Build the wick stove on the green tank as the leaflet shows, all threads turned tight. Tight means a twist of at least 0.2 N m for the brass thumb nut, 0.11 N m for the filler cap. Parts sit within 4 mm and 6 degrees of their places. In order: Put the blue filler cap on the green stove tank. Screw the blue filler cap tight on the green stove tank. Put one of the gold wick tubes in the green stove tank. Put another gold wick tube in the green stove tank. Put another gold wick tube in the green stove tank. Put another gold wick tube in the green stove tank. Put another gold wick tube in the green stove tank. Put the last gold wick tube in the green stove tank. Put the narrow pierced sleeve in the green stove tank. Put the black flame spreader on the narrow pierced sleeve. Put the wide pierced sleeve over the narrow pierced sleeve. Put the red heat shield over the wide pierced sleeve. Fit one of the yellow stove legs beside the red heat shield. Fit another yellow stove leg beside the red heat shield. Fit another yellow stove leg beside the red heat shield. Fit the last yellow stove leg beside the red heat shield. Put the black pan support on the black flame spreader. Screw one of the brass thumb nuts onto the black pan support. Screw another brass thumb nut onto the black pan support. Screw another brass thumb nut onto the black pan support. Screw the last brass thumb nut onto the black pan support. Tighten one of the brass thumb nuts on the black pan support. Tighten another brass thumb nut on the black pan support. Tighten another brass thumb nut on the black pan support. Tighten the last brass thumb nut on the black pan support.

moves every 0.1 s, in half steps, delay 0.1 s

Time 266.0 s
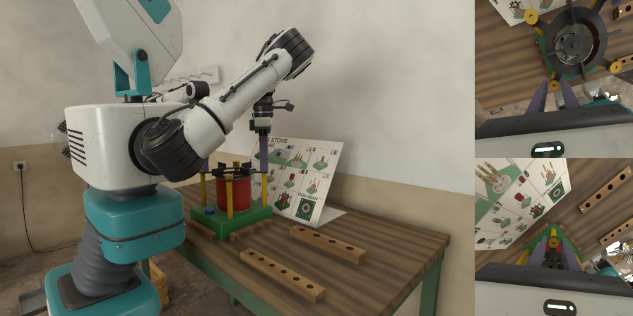C511 R520556477500600500496500400035e527477403 L467556482500600500559500420034e416500536

R500502500500392500500 L500500500500390500500e492474494
R500500500500392500500 L500500500500392500500
R500500500500390500500 L500500500500392500500
R500500500500390500500 L500500500500390500500e490474492
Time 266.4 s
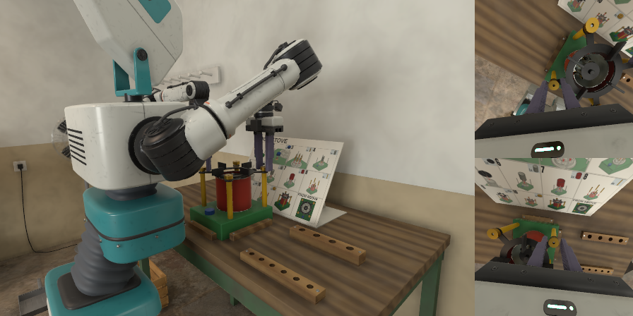C511 R520556477500600500571500430035e531482403 L467556482500600500599500490034e414495535

R500500500500392500500 L500498500500390500500
R500500500500392500500 L500498500500392500500
R500500500500390500500e508516500 L500500500500392500500e492472490
R500500500500390500500 L500502500500390500500
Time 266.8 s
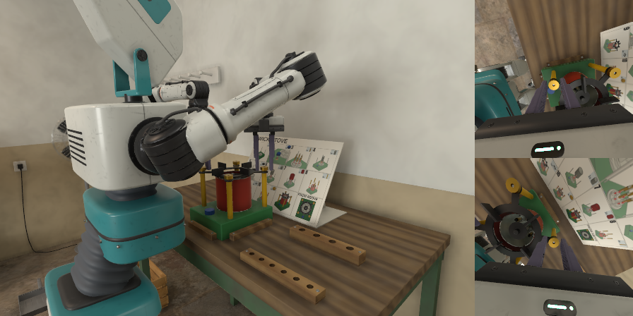C511 R520556477500600500600500506035e534488403 L467556482500600500574500567034e412490533

R500500500500390500500 L500500498500390500500
R500502500500390500500 L500500500500390500500e491472488
R500500500500392500500 L500500500500392500500
R500500500500392500500 L500500500500392500500e491470486
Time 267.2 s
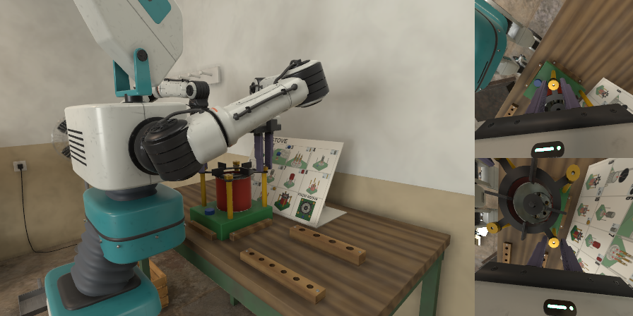C511 R520556477500600500563500578035e536492403 L467556482500600500500500600034e410484531

R500500500500390500500 L500500500500390500500
R500500500500390500500e504512502 L500498500498390500500e489470481
R500500500500392500500 L500500500500392500500
R500500500500392500500 L500500500500392500500
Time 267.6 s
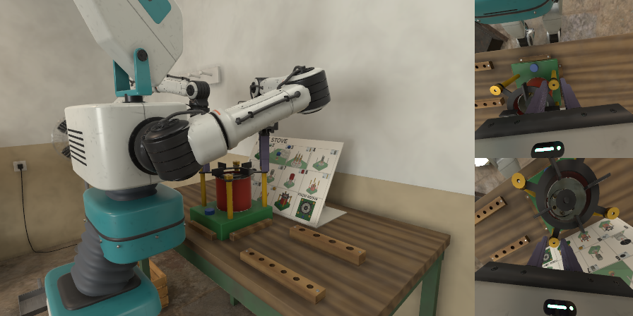C511 R520556477500600500485500599035e537495404 L467556482500600500426500567034e408477527

R500500500500390500500 L500500500500390500500e489468477
R500500500500390500500 L500500500500390500500
R498500500500404500500 L500498500500404500500
R500500500500424498500e500502504 L500500500500424498500e493474480
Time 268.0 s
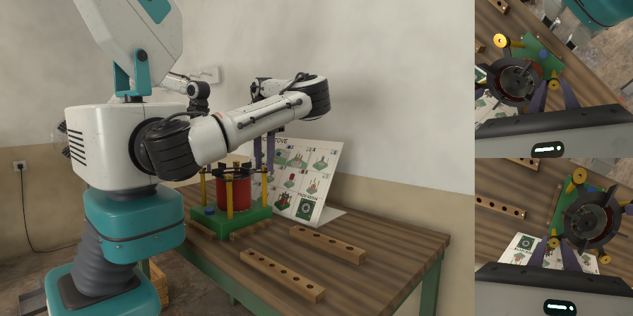C511 R520556477499600500417499556035e538499404 L467556482500600500400500492034e407471522

R500502500500452498500 L500500500500452498500
R500500500500480500500 L500500500500482500500
hold
hold
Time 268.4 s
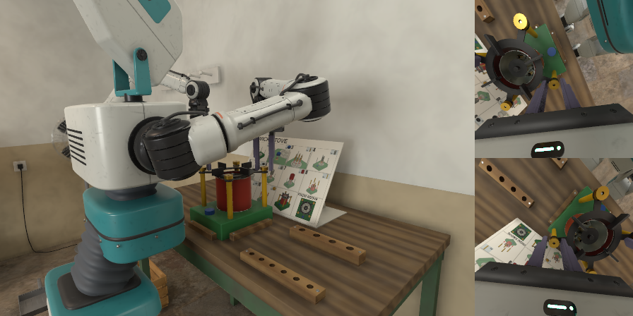C511 R520556477500600500404500529035e539500404 L467556482500600500407500463034e406467519

R498500500500502500465 L500500500500500500466
hold
hold
hold
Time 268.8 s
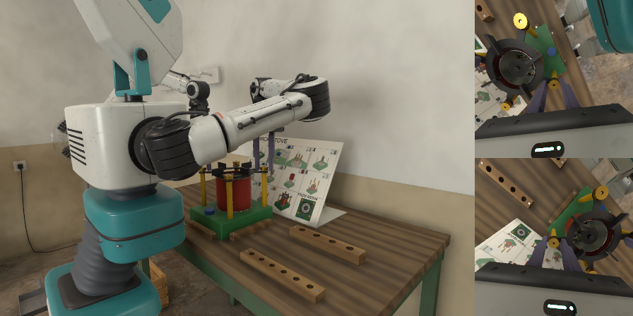C511 R520556477500600500405500530031e539500405 L467556482500600500407500463034e406467519

hold
L500500500
hold
R500500500500520500500 L500500500500520500500
R500500500500546500500 L500500500500548500500
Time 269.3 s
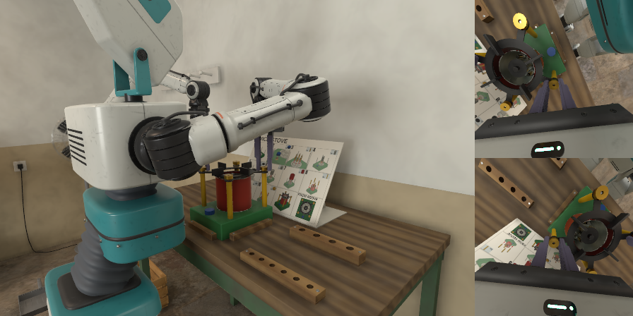C511 R520556477500600500405500530026e539500405 L467556482500600500407500463024e406467519

R500500500500574500500 L500500500500576500500
R500500500500596500500 L500500500500596500500e505528522
R500500500500606500500 L500500500500606500500
R500500500500610500500e494480498 L500500500500608500500e507530522
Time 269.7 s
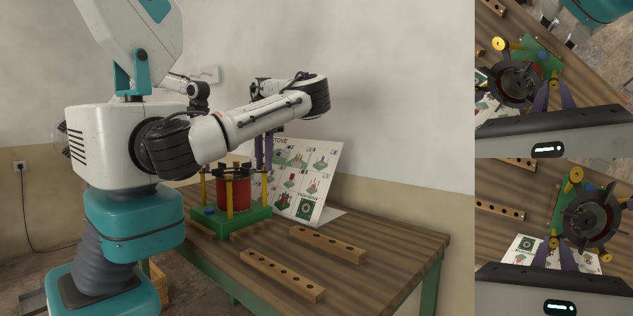C511 R520556477500600500433500574026e538498404 L467556482500600500401500516024e407472523

R500500500500610500500 L500500500500608500500
R500500500500610500500 L500500500500610500500
R500500500500610500500 L500500500500610500500e505528516
R500500500500608500500 L500500500500610500500
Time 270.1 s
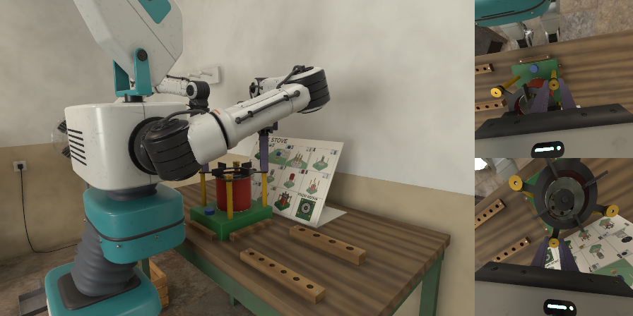C511 R520556477500600500510500600026e537495404 L467556482500600500445500584024e409479528

R500500500500608500500e494482496 L500500500500610500500
R500500500500610500500 L500500500500608500500
R500500500500610500500 L500500500500608500500e507524512
R500500498500610500500 L500500500500610500500
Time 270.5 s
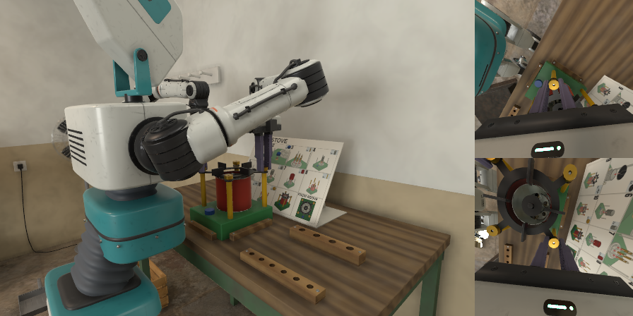C511 R520556477500600500580500560026e536491403 L467556482500600500525500597024e411486532

R500500498500610500500e490476496 L500500502500610500500
R500500498500610500500 L500500502500608500500
R500500498500608500500 L500500502500608500500e508522506
R500500498500608500500 L500500502500610500500
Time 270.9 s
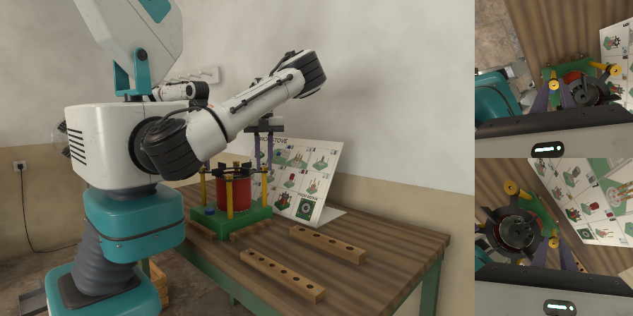C511 R520556477500600500598500481026e534486403 L467556482500600500588500547024e413492534

R500500498500610500500 L500500502500610500500
R500500500500610500500e482474499 L500500502500610500500e510522504
R500500500500610500500 L500500502500610500500
R500500500500608500500 L500500502500608500500
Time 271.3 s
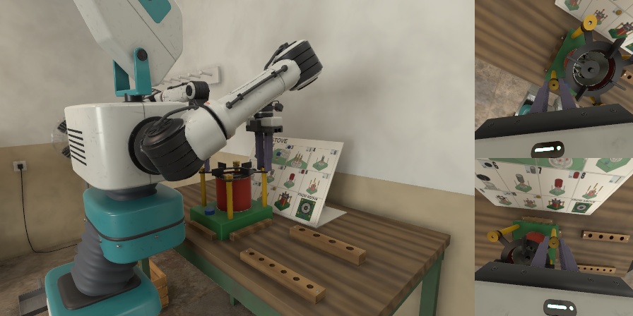C511 R520556477500600500552500415026e531482403 L467556482500600500594500466024e414497535

R500500500500608500500 L502500502502608500500e510522504
R500500500500610500500 L502500502502610500500
R500500500500610500500 L502500502500610500500e508518502
R500500500500608500500 L502500502500608500500
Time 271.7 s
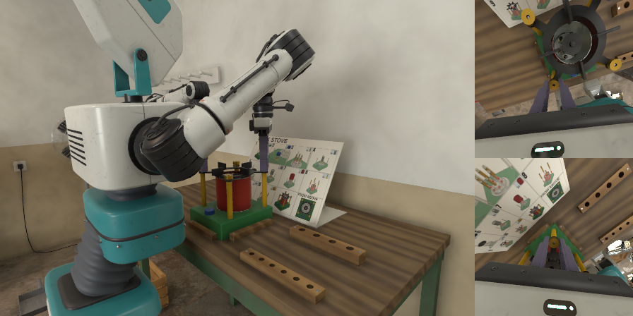C511 R520556477500600500472500404026e527477403 L467557482500600500538500408024e417502536

R500500500500596500500e476474503 L502500500500596500500
R500500500500578500500 L502500500500578500500
R500500500500548500500 L502500500500548500500
R500500500500518500500 L502500500500520500500
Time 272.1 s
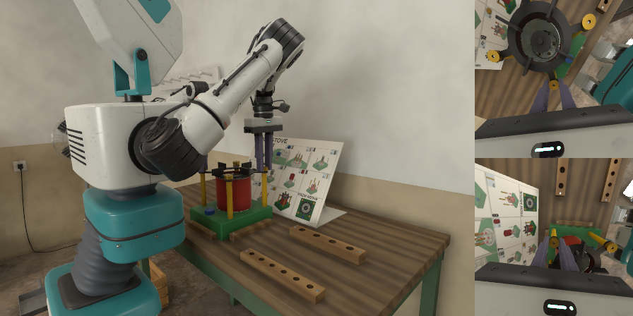C511 R520556477500600500416500446026e522471404 L467557482500600500468500405024e419506537

hold
hold
R500500500500500500510 L502500500500498500510
R500500500500500500509
hold
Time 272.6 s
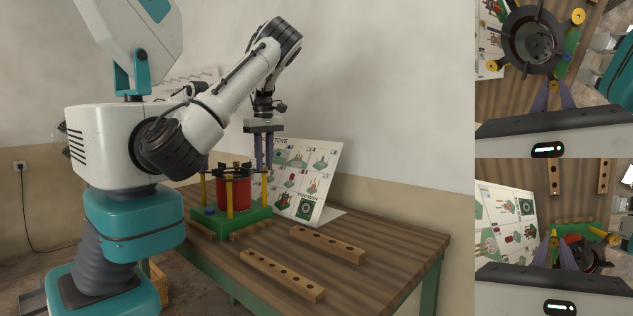C511 R520556477500600500411500454026e522471404 L467557482500600500459499409024e419507537

hold
hold
hold
R500500500500492500500 L500500500500492500500
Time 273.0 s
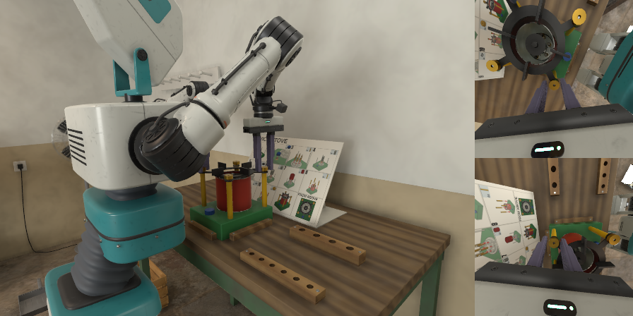C511 R520556477500600500411500454035e522471404 L467557482500600500460500408034e419507537

R500500500500468500500 L500500500500466500500
R500500500500438500500 L500500500500438500500e492480498
R500500500500414500500 L498500500500414500500
R500500500500398500500 L500498500500398500500
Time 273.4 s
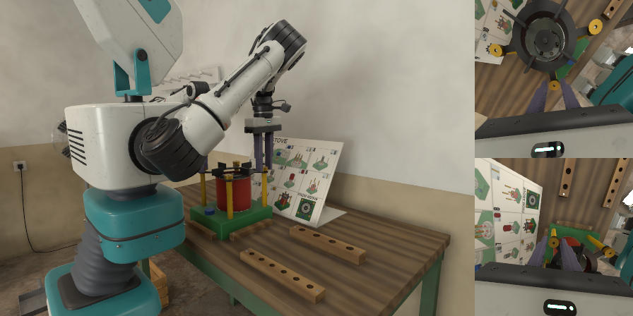C511 R520556477500600500432500427035e524473403 L467557482500600500492500400034e418505537

R500500502500392500500 L500500500500392500500
R502500500500390500500 L500500500500390500500e490474496
R500500500500390500500 L500500500500390500500
R500500500500392500500e514520499 L500500500500392500500
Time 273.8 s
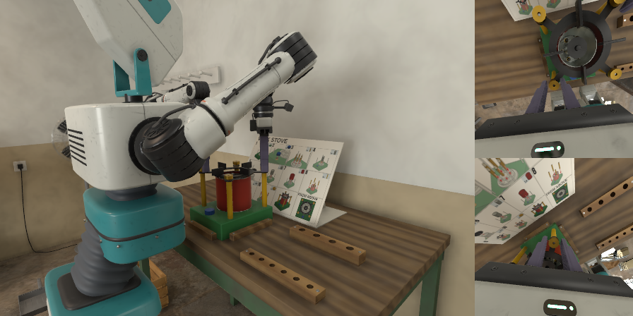C511 R520556477500600500507500400035e529479403 L467556482500600500568500427034e416500536

R500500500500392500500 L500500500500392500500
R500500500500390500500 L500500500500390500500e490472494
R500502500500390500500 L498500500500390500500
R500500500500392500500 L500500500500392500500
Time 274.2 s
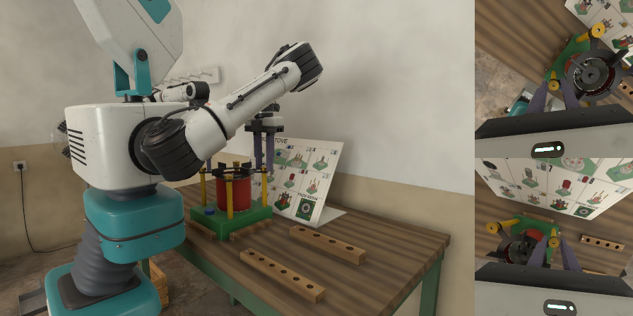C511 R520556477500600500578500438035e532483403 L467557482500600500600500501034e414495535

R500500500500392500500 L500500500500392500500e490474492
R500500500500390500500 L500500500500390500500
R498500500500390500500e508516502 L500500498500390500500
R500500500500390500500 L500500500500392500500
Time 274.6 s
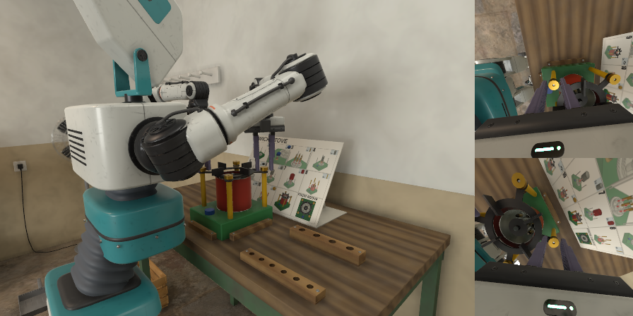C511 R520556477500600500599500516035e535489403 L467557482500600500567500574034e412490533

R500502500500392500500 L500500500500392500500e491472488
R500502500500392500500 L500500500498390500500
R500500500500390500500 L500498500500390500500e489470485
R500498500500390500500 L500500500500390500500
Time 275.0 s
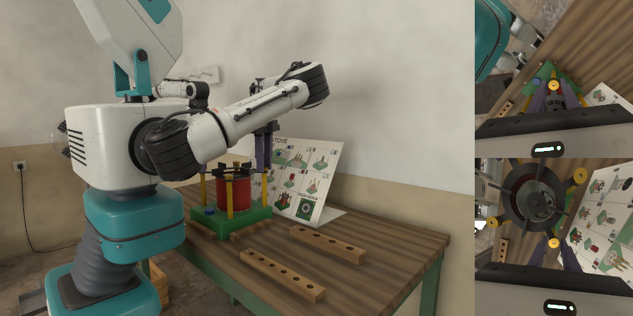C511 R520556477500600501555499584035e537493403 L467557482500600500490500599034e410484531

R500500500500392500500e504510504 L500500500500392500500e491470484
R500500500498392500500 L500500500498392500500
R500500500498390498500 L500500500500390500500e491468482
R500502500500390500500 L500500500500390500500
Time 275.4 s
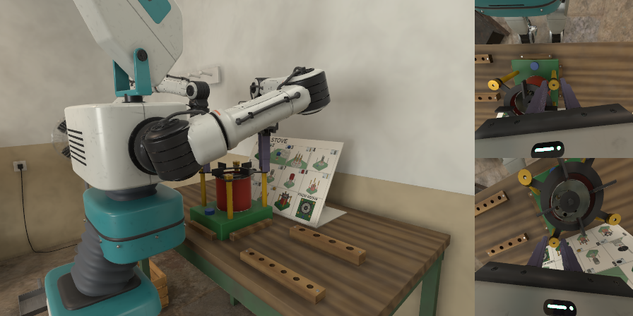C511 R520556477500600500475500597035e537496404 L467557482500600500420500560034e408477527

R500500500500390500500 L500498500500392500500e491468476
R500500500500396500500 L500500500500396500500
R500500500500414500500 L500500500500412500500
R500500500500436500500 L500500500500436500500
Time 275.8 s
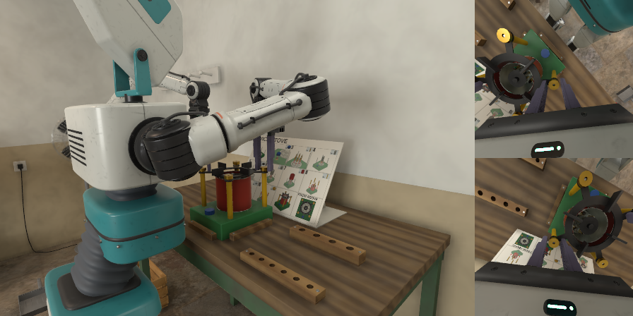C511 R520556477500600500413500550035e538499405 L467557482500600500401500484034e407470522

R500500500500466500500 L500498500500468500500
L500500500
hold
hold
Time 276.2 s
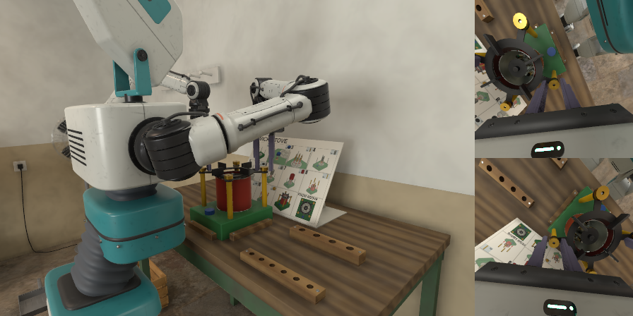C511 R520556477500600500404500529035e539501405 L467557482500600500407500463034e406468520

R500500500500500500465 L500500500500500500466
hold
hold
hold
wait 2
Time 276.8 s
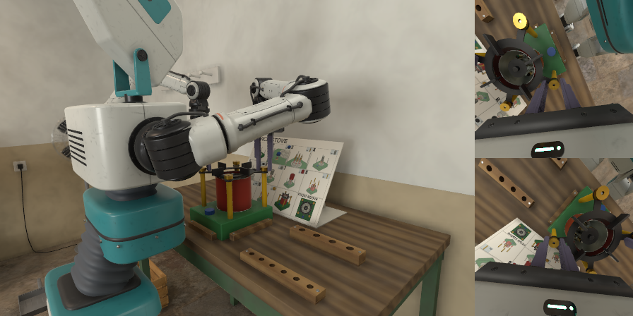C511 R520556477500600500404500529026e539501405 L467557482500600500407500463034e406468520

hold
hold
R500500500500508500500 L500500500500508500500e498496498
R500500500500532500500 L500500500500532500500e500504504
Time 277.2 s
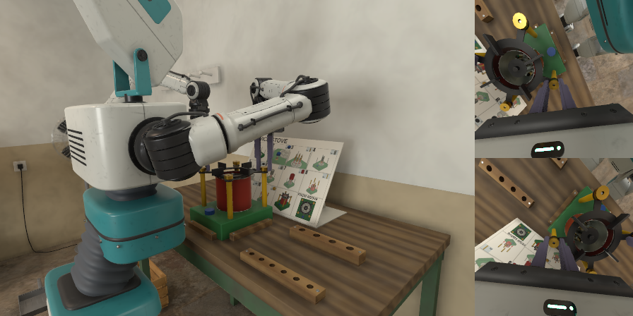C511 R520556477500600500405500530026e539501405 L467557482500600500407500464024e406468520

R500500500500558500500 L500500500500558500500
R500500500500582500500e496482496 L500500500500580500500
R500500500500598500500 L500500500500594500500
R500500500500604500500 L500500500500602500500e505528522
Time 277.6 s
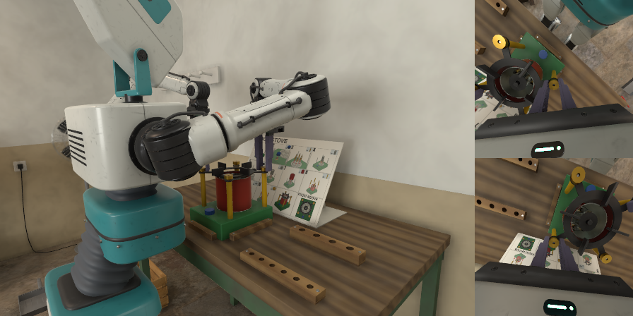C511 R520556477500600500431500572026e538499404 L467557482500600500401500512024e407471523

R500500500500604500500 L500500500500602500500
R500500500500604500500 L500500500498602500500
R500500500500606500500 L500500500498602500500e507528518
R500500500500606500500 L500500500500602500500
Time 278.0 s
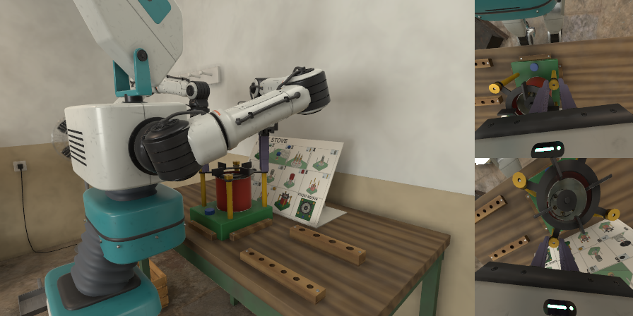C511 R520556477500600500503500600026e537496404 L467557482500600500438500578024e409478528

R500500500500604500500 L500500500500602500500
R500500500500604500500 L500500500500602500500e507526512
R500500500500604500500e490476498 L500500500500602500500
R500500500500604500500 L500500500500602500500
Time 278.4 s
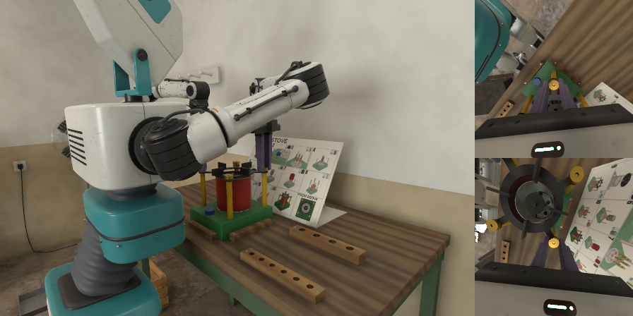C511 R520556477500600500574500568026e536493403 L467557482500600500511500599024e410484531

R500500500500604500500 L500500500500602500500
R500500500500604500500 L500500502500602500500e506522508
R500500500500604500500 L500500502500602500500
R500500500500604500500 L500500502500602500500
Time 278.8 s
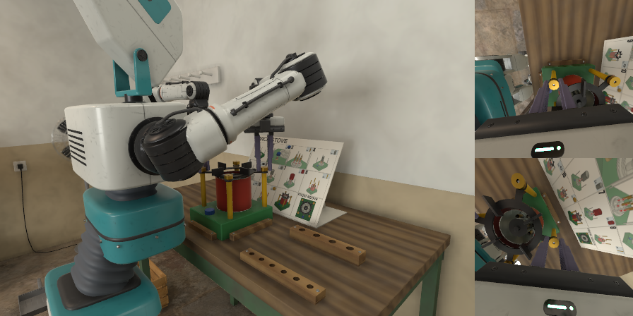C511 R520556477500600500600500495026e535488403 L467557482500600500578500563024e412490533

R500500500500604500500 L500500502500602500500e508520506
R500500500500606500500 L500500502500602500500
R500500500500606500500e486474497 L500500502500602500500
R500500500500604500500 L500500502500604500500
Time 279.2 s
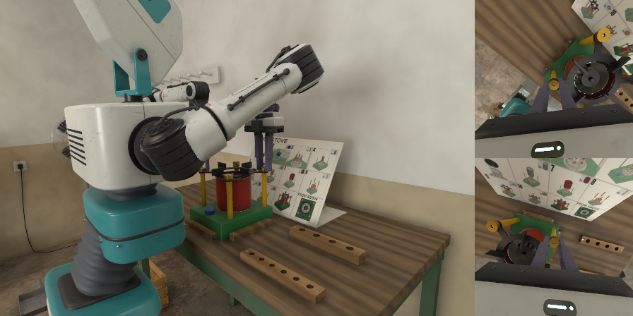C511 R520556477500600500566500425025e532484403 L467557482500600500600500491024e414495535

R500500500500604500500 L500500500500606500500e508520504
R500500500500606500500 L500500500500606500500
R500500500500604500500 L500500500500600500500
R500500500500588500500 L500500500500584500500
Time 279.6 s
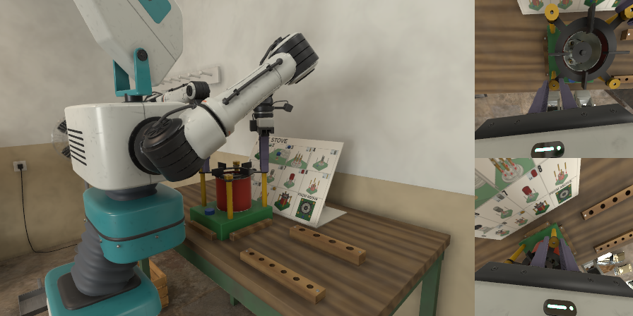C511 R520556477500600500495500400027e529479403 L467557482500600500565500424027e416500536

R500500500500564500500 L498500500500562500500e504508500
R500500500500534500500 L498500500500532500500
L498500500500512500500
hold
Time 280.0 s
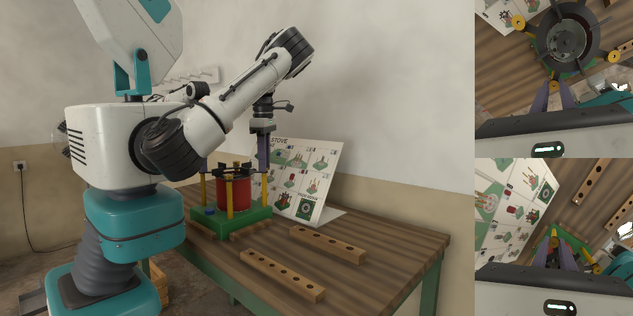C511 R520556477500600501457501410024e527476403 L467557482500600500534500406025e417502536

hold
R500500500500500500518 L500500500500502500518
hold
hold
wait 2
